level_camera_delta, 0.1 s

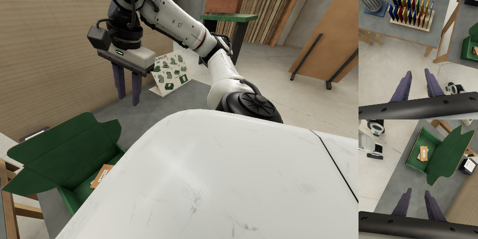R -165 224 330, -27 96 9, -90 -29 32, 40. L -392 226 -288, -27 96 9, 28 -1 96, 40. Base. Head -70 44. Camera 1361, 0 70 72, 100 0 0

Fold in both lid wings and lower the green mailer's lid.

R500500500500500500500 L500500500500500500500 B489501445 E501500
